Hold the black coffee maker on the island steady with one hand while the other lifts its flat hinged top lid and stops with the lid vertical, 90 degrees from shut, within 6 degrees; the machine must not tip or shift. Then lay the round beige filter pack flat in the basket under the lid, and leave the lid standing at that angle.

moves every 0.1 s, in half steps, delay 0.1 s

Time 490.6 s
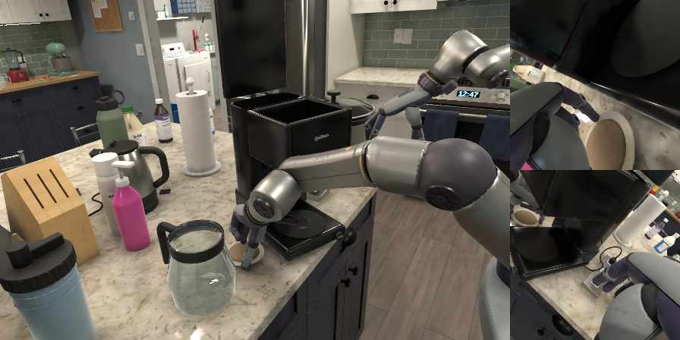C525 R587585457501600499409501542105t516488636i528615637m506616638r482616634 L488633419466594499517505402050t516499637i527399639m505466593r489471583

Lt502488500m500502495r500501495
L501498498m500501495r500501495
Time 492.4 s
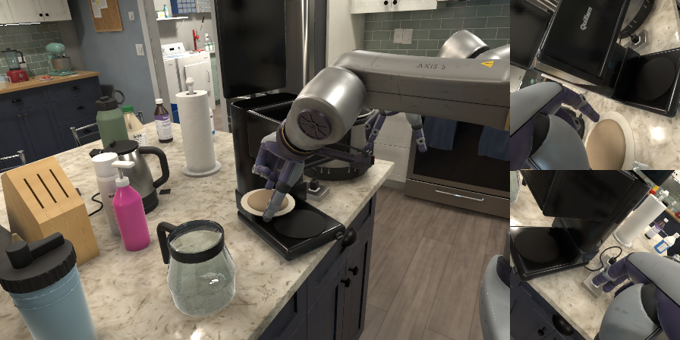C525 R587585457501600499409501542105t516488636i528615637m505616638r482616634 L505578388458591507503509400048t516498637i527399639m506468579r489472570

L537400508505522514500
L539406518505524514500
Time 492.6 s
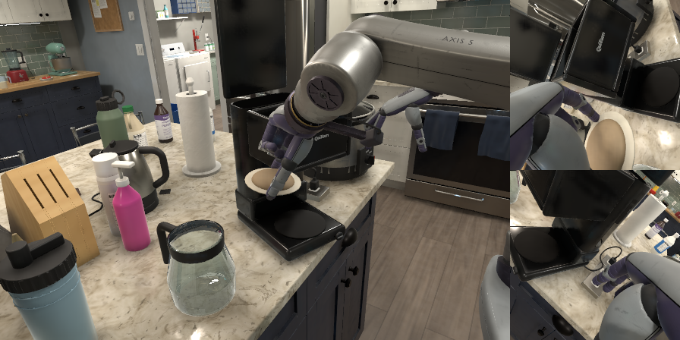C525 R587585457501600499409501542105t516488636i528615637m505616638r482616634 L508567387455588512496511401048t516498637i527399639m506468579r489472570

L544408528506524516500
L544414538506524516500
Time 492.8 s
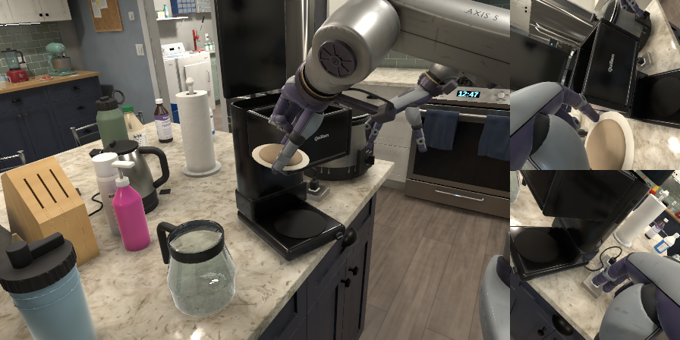C525 R587585457501600499409501542105t516488636i528615637m505616638r482616634 L512556389451586517487512402048t516498637i527399639m506468579r489472570

L538432560507520514500
L530456582506516510500
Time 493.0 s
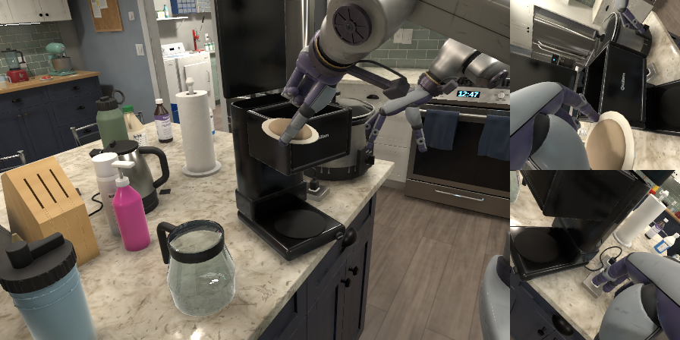C525 R587585457501600499409501542105t516488636i528615637m506616638r482616634 L517546393448582524477513404048t516498637i527399639m505468579r489472570

L520480598502510507500
L512500604501504502500
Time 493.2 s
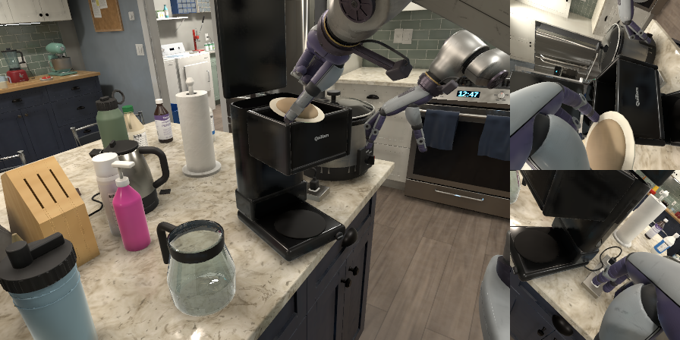C525 R587585457501600499409501542105t516488636i528615637m505616638r482616634 L521541403446579529470514406048t516498637i527399639m505468579r489472570

L508508605502502501500
L506510597502502501500
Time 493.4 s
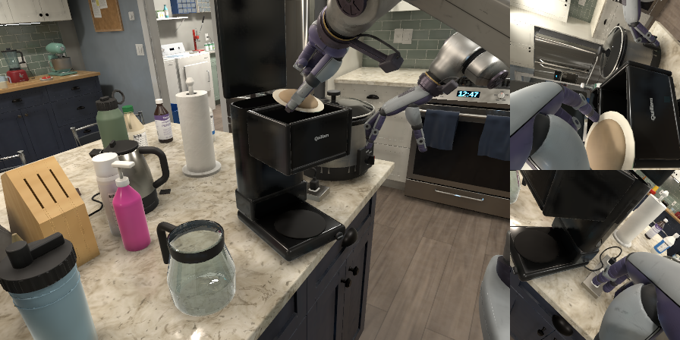C525 R587585457501600499409501542105t516488636i528615637m506616638r482616634 L522541414446578530468514406048t516498637i527399639m505468579r489472570

L506510588501502502500
L506508572
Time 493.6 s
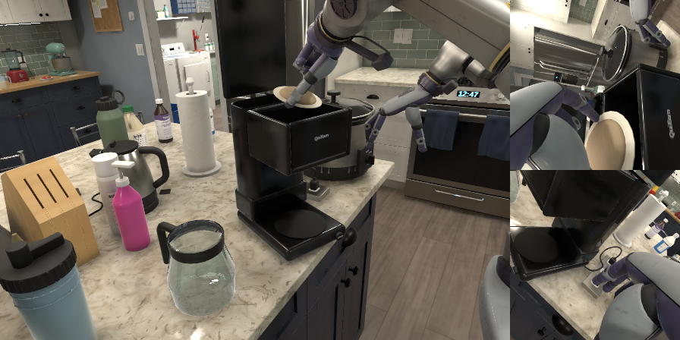C525 R587585457501600499409501542105t516488636i528615637m506616638r482616634 L523542425446578531468514406048t516498637i527399639m506468579r489472570

L503504550t503488501i499511500m500500499
L501502535
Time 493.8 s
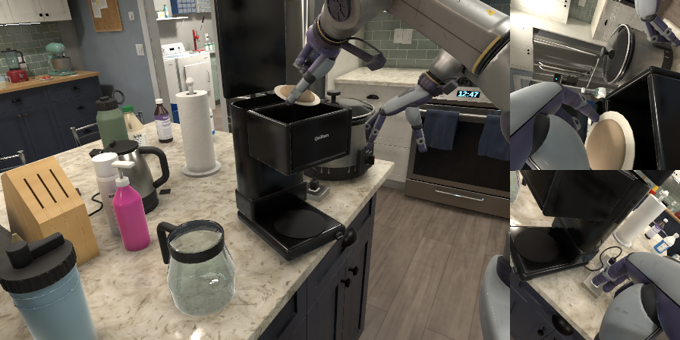C525 R587585457501600499409501542105t516488636i528615637m506616638r482616634 L524543433445578531467514407048t516498637i527399639m505468579r489472570

L502500517
hold
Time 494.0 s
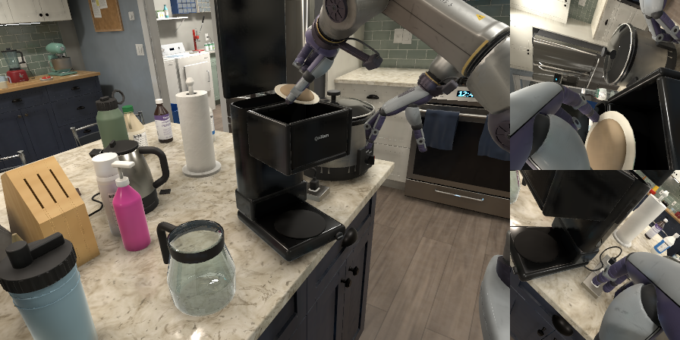C525 R587585457501600499409501542105t516488636i528615637m505616638r482616634 L524543437445578531467514407048t517498637i527399638m505468579r489472570

hold
Lt500488501
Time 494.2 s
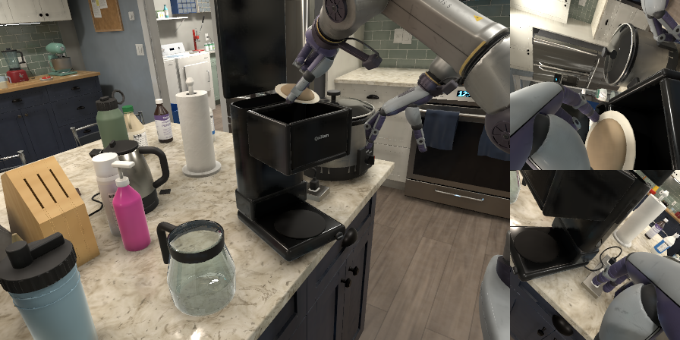C525 R587585457501600499409501542105t516488636i528615637m505616638r482616634 L524543438445578531467514407048t518498637i527399638m505468578r489472570

L498504499
L498516501497502497500
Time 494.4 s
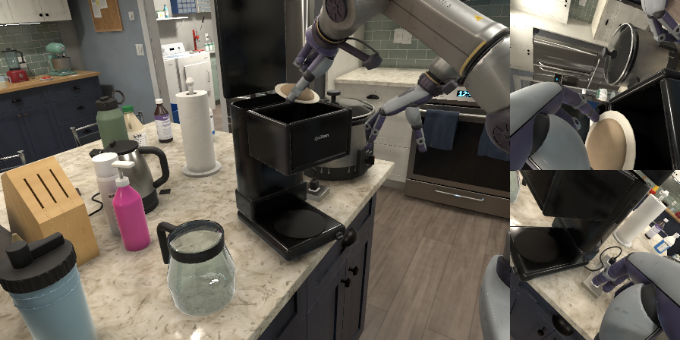C525 R587585457501600499409501542105t516488636i528615637m506616638r482616634 L524543438445578531467514407048t517498637i527399638m506468578r489472570

L495530503493502494500
L493546504490502491500
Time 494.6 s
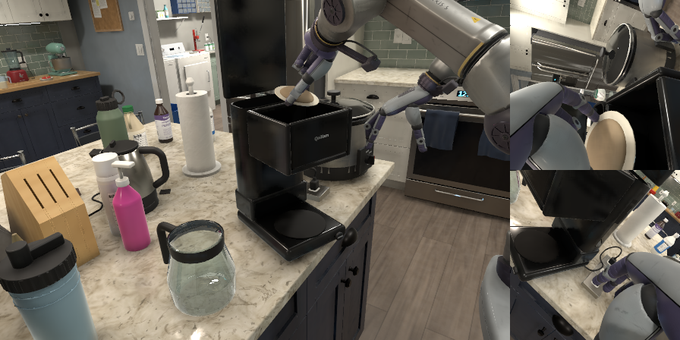C525 R587585457501600499409501542105t516488636i528615637m506616638r482616634 L524545438447579530466513407048t517498637i527399638m505468578r489472570

L493558502489502487500
L495570505486504482500
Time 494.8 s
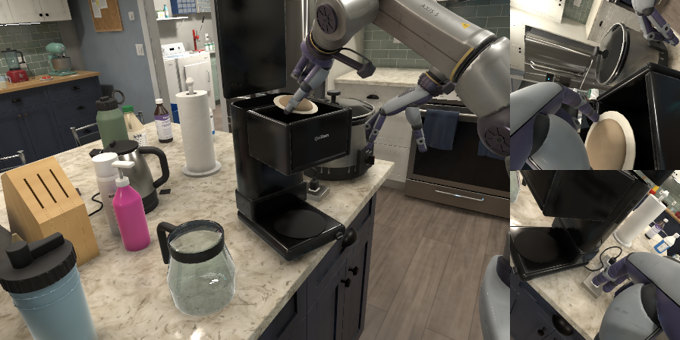C525 R587585457501600499409501542105t516488636i528615637m506616638r482616634 L523551438450582528466511406048t516498637i527399638m506468578r489472570

L495572505485504479500
L495564505488502482500
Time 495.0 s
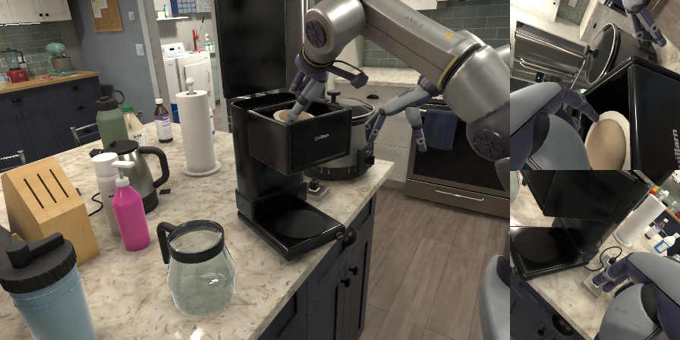C525 R587585457501600499409501542105t516488636i528615637m505616638r482616634 L523559439456587524466508406048t516498637i527399638m506468578r489472570

L496552501491502485500
L498542501493502488500
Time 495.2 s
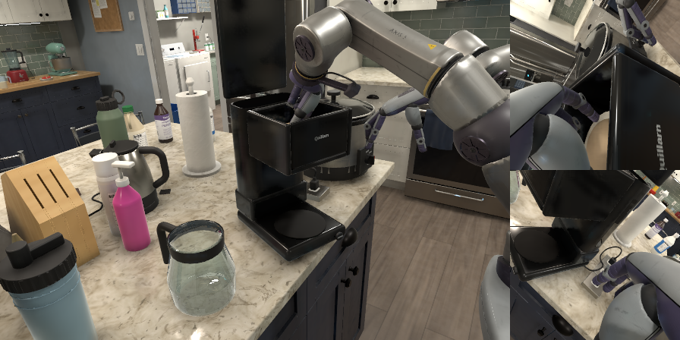C525 R587585457501600499409501542105t516488636i528615637m506616638r482616634 L522566439462590520466507406048t516498637i527399638m505468578r489472570

L498534501494502490500
L500528500496502491500
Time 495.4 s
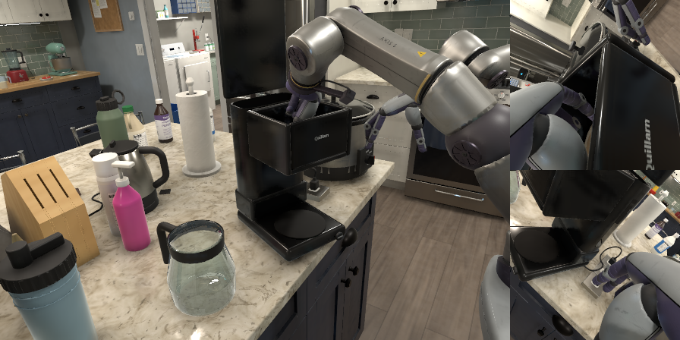C525 R587585457501600499409501542105t516488636i528615637m506616638r482616634 L522571439466592518465506406048t516498637i527399638m505468578r489472570

L498522501498500493500
L498514501
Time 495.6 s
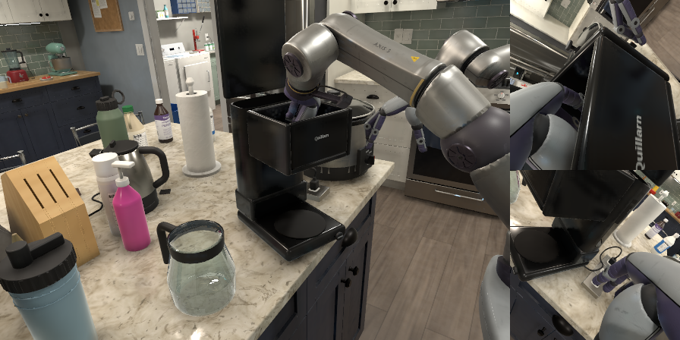C525 R587585457501600499409501542105t516488636i528615637m506616638r482616634 L522573439469594517465506407048t516498637i527399638m506468578r489472570

hold
hold
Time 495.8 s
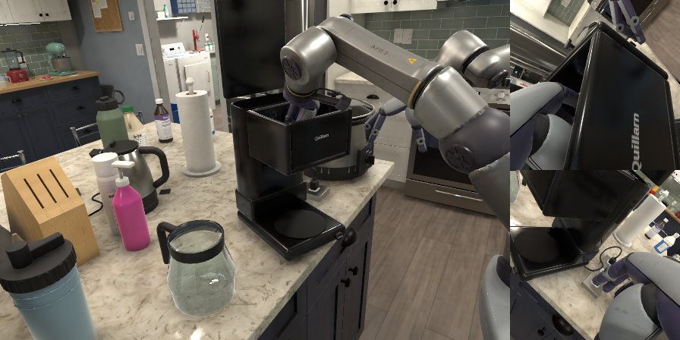C525 R587585457501600499409501542105t516488636i528615637m506616638r482616634 L522574439470594517465506406048t515498637i527399638m506468578r489472570

L500502500
hold
Lt502491501i499508501
Lt501497500i500503500
Lt500501500i500499500
Lt500501500i500499500
Lt500502500i500498500
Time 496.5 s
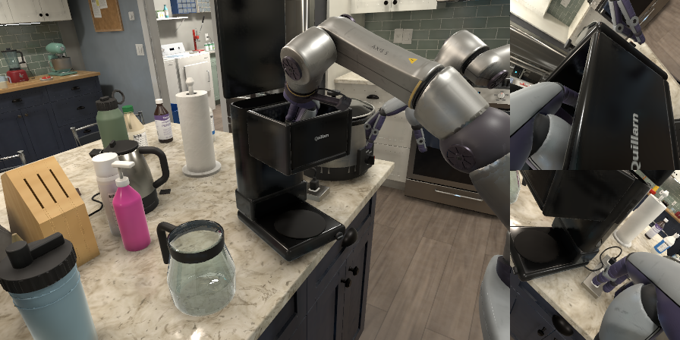C525 R587585457501600499409501542105t516488636i528615637m506616638r482616634 L522574439470594517465506407050t515500637i527398638m506468578r489472570

Lt500502500i500498500
Lt501505500i501495500m500500503r500500503
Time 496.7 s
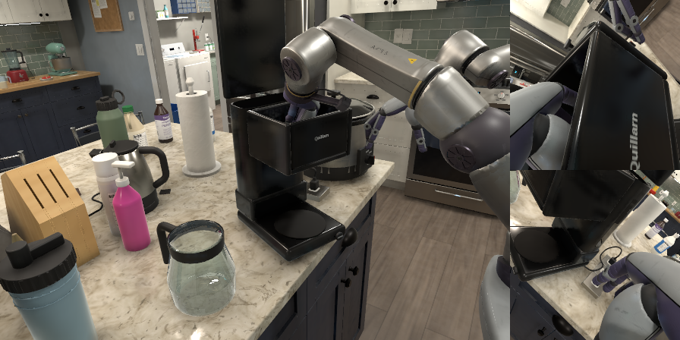C525 R587585457501600499409501542105t516488636i528615637m506616638r482616634 L522575439470594517465506407052t515501637i527396638m505468578r489472570

Lm500498510r500499510
Lt501503500m500498513r500499512
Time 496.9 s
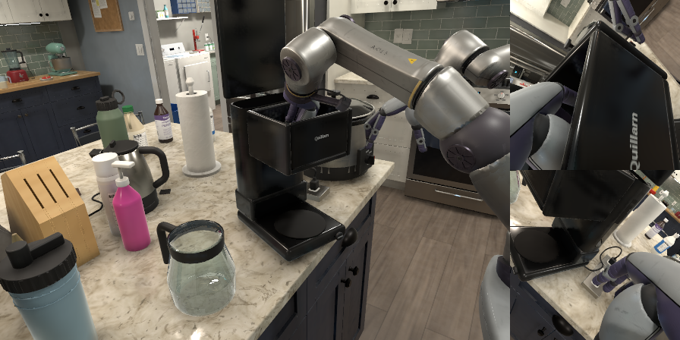C525 R587585457501600499409501542105t516488636i528615637m506616638r482616634 L522575439470594517465506407057t516504637i528393638m506468580r489472572

Lm500497513r500498510
L500498500t500501500m500497509r500498508
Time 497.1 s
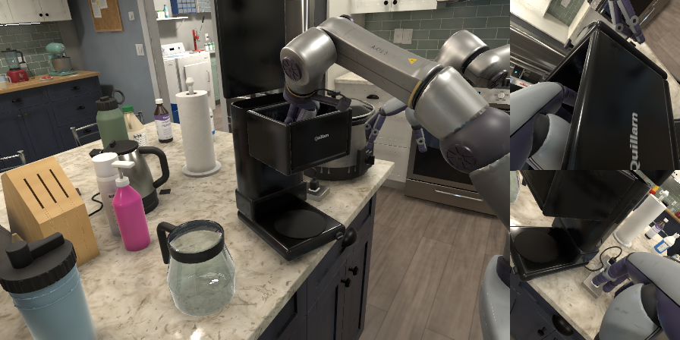C525 R587585457501600499409501542105t516488636i528615637m506616638r482616634 L522575439470594517465506407060t516506637i528392638m506467590r489471581

L500484500501500504500m500498506
L502468499504500509500m500499504r500499504
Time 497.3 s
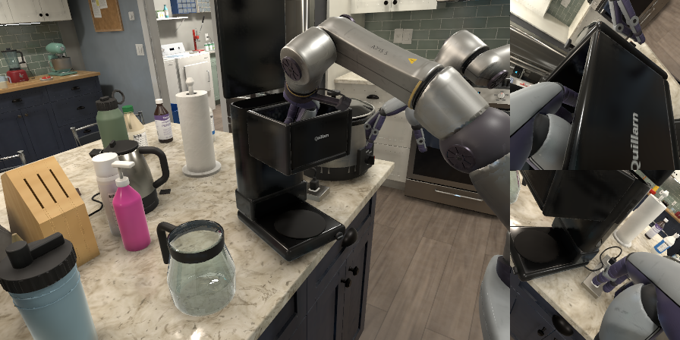C525 R587585457501600499409501542105t516488636i528615637m505616638r482616634 L522574439470594517465506407062t516506637i528392638m506465595r489470585

L505450497507498514500m500499502
L505436497510496517500t501500500
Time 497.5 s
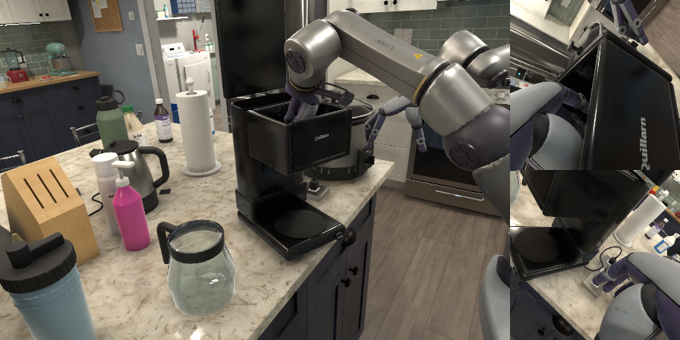C525 R587585457501600499409501542105t516488636i528615637m506616638r482616634 L522570439466592519465506407062t516507637i528392638m505464598r489470587

L507422496515496521500
L506414491519496522500
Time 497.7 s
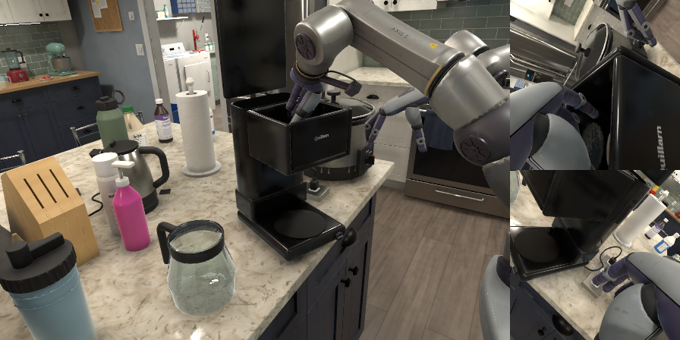C525 R587585457501600499409501542105t516488636i528615637m506616638r482616634 L522562439459588522466508406062t516507637i528392638m505464598r489469588

L505412472521492514500
L500422451525488500500
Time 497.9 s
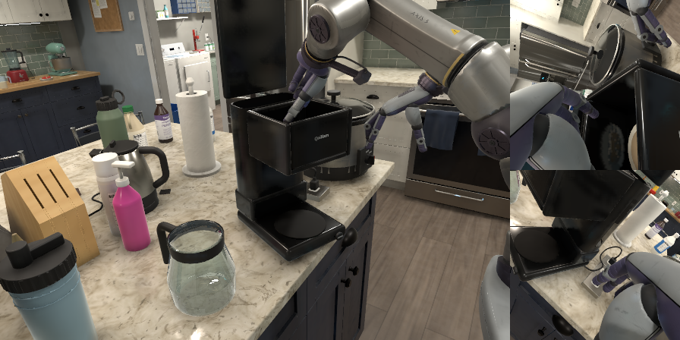C525 R587585457501600499409501542105t516488636i528615637m505616638r482616634 L523552437452583528467512406062t517507637i528392638m505464598r489469588

L499438425522488493500
L497458408515488489500
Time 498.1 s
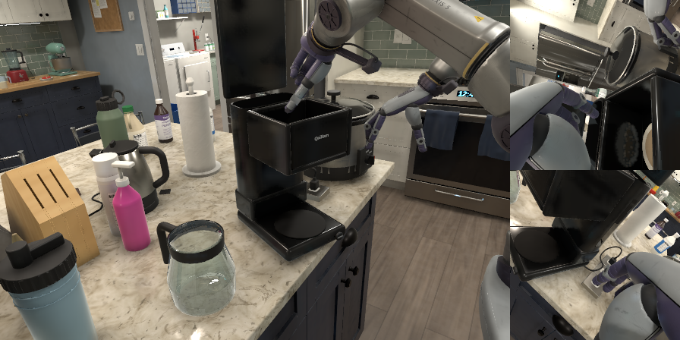C525 R587585457501600498409501542105t516488636i528615637m505616638r482616634 L523543431451581533472521406062t517507637i528392638m506464598r489469588

L497476400507488487500
L499488401499488489500
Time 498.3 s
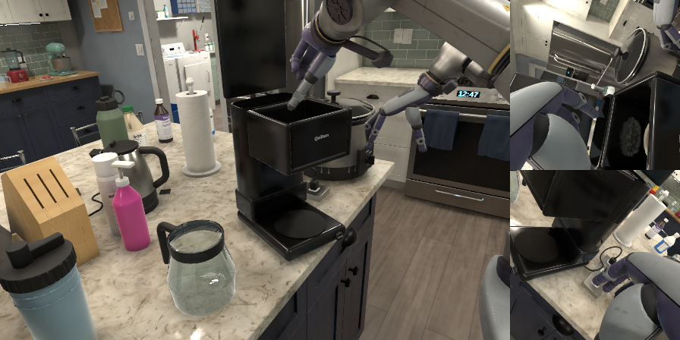C525 R587585457501600498409501542105t516488636i528615637m506616638r482616634 L523540421453581535477527406062t517507637i528392638m505464598r489469588

L498494402494490490500
L497494406494490490500
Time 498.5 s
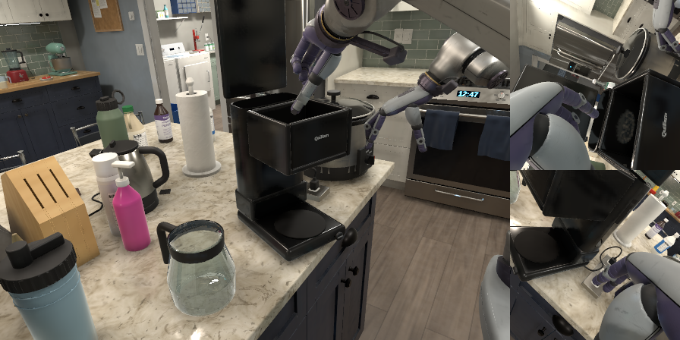C525 R587585457501600498409501542105t516488636i528615637m505616638r482616634 L523539409455583532482527405062t517507637i528392638m506464598r489469588

L496496420496492491500
L498496435496494493500
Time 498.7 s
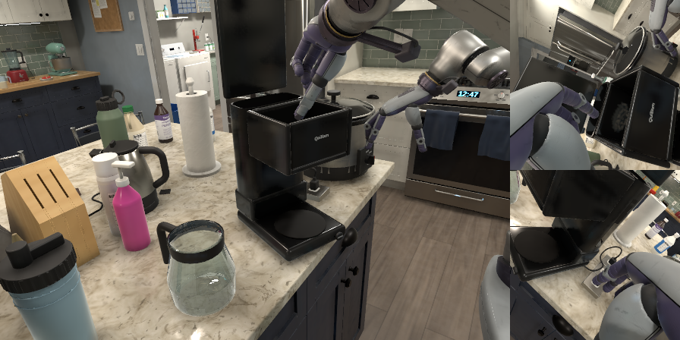C525 R587585457501600498409501542105t516488636i528615637m505616638r482616634 L522538399457585529486526404062t517507637i528392638m505464598r489469588

L499498454497494495500
L500498469497496497500
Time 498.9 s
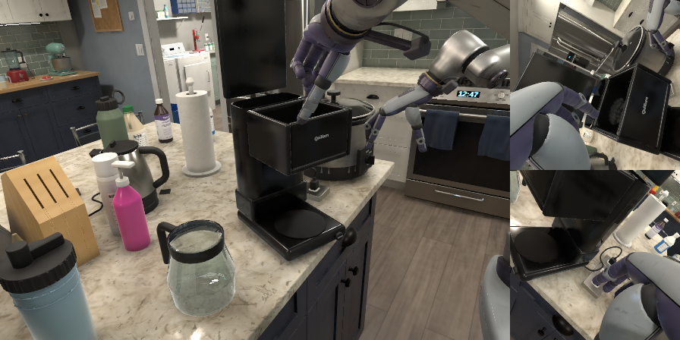C525 R587585457501600498409501542105t516488636i528615637m506616638r482616634 L522538393458587527489525404062t517507637i528392638m506464598r489469588

L500498484
L499500496
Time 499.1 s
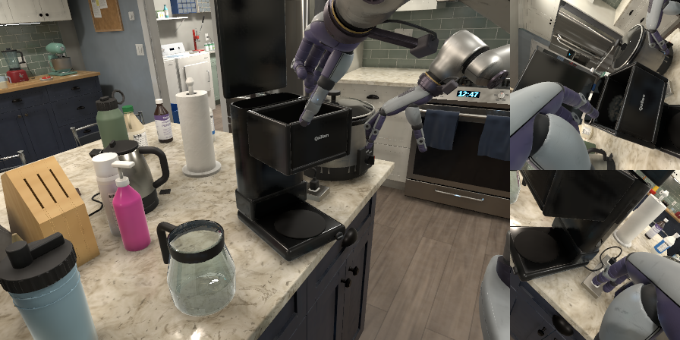C525 R587585457501600499409501542105t516488636i528615637m505616638r482616634 L522538390459587526490524403062t517507637i528392638m505464598r489469588

hold
hold
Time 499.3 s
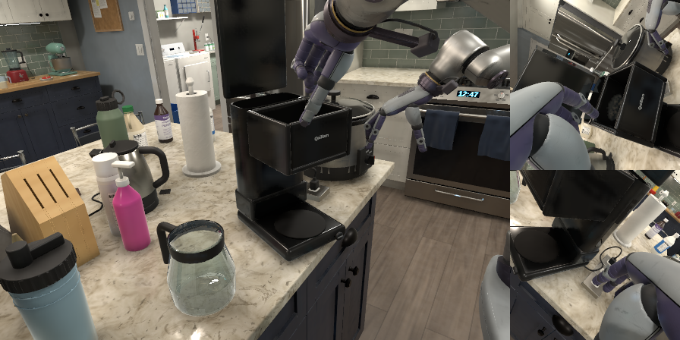C525 R587585457501600499409501542105t516488636i528615637m505616638r482616634 L522537390459587526490524403062t517507637i528392638m506464598r489469588

hold
hold
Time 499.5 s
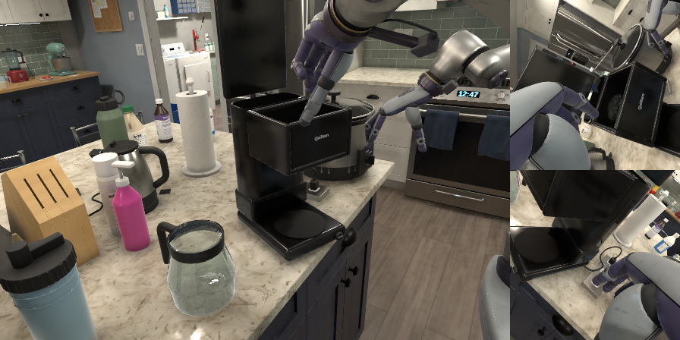C525 R587585457501600499409501542105t516488636i528615637m506616638r482616634 L522538390459587526490524403062t517507637i528392638m506464598r489469588

hold
hold
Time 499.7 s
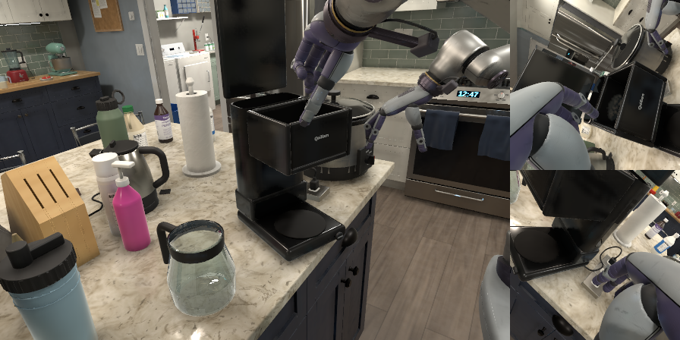C525 R587585457501600499409501542105t516488636i528615637m506616638r482616634 L522538390459587526490524403062t517507637i528392638m505464598r489469588

hold
hold
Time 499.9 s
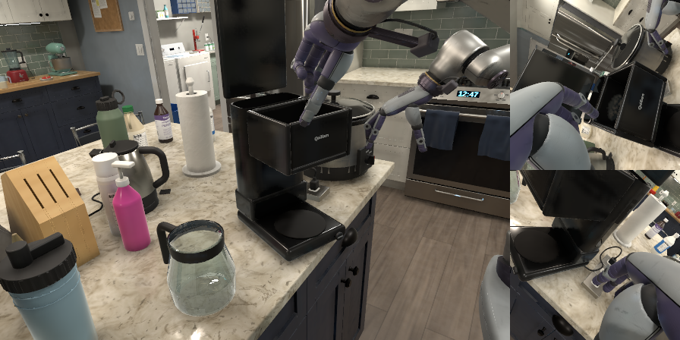C525 R587585457501600499409501542105t516488636i528615637m505616638r482616634 L522538390459587526490524403062t517507637i528392638m505464598r489469588

done
